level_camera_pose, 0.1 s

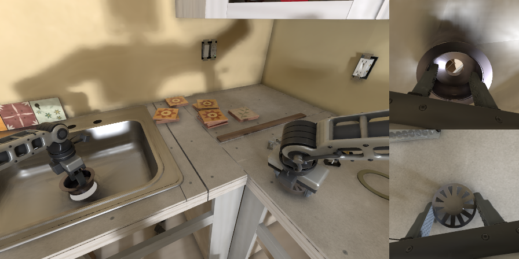R 265 378 313, 35 89 29, 64 0 -77, 68. L -420 500 423, 0 100 -1, 85 -1 -53, 55. Camera 1319, 0 55 84, 100 0 0
R566594328535589529564500423068 L395625356500600499585499447055

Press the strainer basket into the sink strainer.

R566594328535589529564500423055 L395628356500600499585500447068
